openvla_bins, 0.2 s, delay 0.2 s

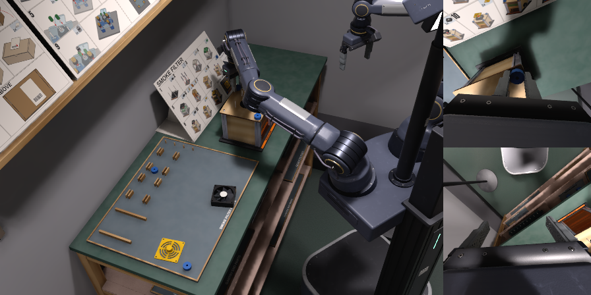R 494 -322 1739, 7 71 70, -85 40 -33, 110. L 66 -250 1925, 6 71 70, 79 -47 40, 27. Base. Camera 1345, -7 -71 -70

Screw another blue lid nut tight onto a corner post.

128 128 128 128 128 128 255 128 128 128 128 123 124 97 128 128 128
